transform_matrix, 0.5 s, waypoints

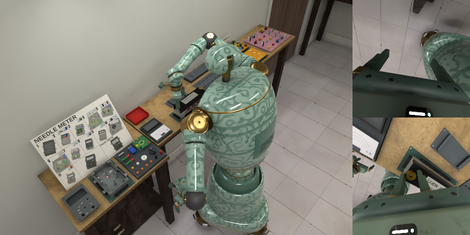R 405 61 899, 0 -2 -100, 73 -68 1, 31. L 109 341 497, 0 0 -100, 1 -100 0, 110. Base. Camera -459 844 1983, 53 -46 -71, -71 -70 -7
right matrix: 0.684 0.730 0.003 0.405 0.730 -0.683 -0.016 0.061 -0.010 0.013 -1.000 0.899; gripper: 0.031
left matrix: 1.000 0.007 -0.004 0.109 0.007 -1.000 0.001 0.341 -0.004 -0.001 -1.000 0.497; gripper: 0.110
base: 0.000 0.000 0.000

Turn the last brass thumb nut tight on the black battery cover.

right matrix: 0.939 -0.344 0.003 0.404 -0.344 -0.939 -0.017 0.063 0.008 0.015 -1.000 0.898; gripper: 0.000
